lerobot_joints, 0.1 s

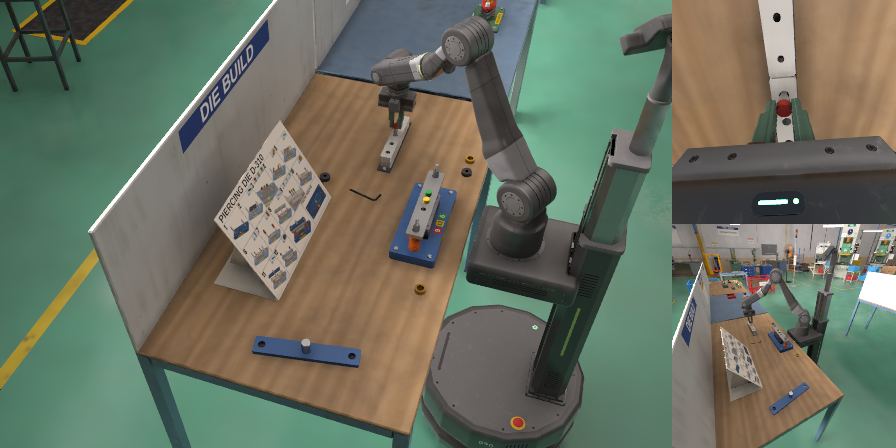R joints 28 43 78 0 59 -118, 503 -315 92, 0 0 -100, -100 0 0, 17. Torso joints 475. Base. Camera 82 1444 1493, 24 -65 -72, -95 -32 -2
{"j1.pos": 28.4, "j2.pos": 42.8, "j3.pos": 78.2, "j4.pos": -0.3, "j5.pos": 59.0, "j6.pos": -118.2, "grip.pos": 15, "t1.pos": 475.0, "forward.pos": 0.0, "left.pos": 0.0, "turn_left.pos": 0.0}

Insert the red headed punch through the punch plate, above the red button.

{"j1.pos": 27.4, "j2.pos": 38.8, "j3.pos": 79.3, "j4.pos": -0.3, "j5.pos": 61.9, "j6.pos": -117.1, "grip.pos": 0, "t1.pos": 474.9, "forward.pos": 0.1, "left.pos": -0.1, "turn_left.pos": 0.0}
